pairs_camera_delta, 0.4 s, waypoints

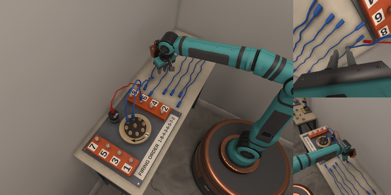R 86 -150 1148, -8 46 89, -85 43 -30, 24. Camera 1014, 2 -54 -84

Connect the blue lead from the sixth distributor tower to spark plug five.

position x=-25 y=-56 z=+46 rotation rx=+0.7 ry=+23.5 rz=+36.2
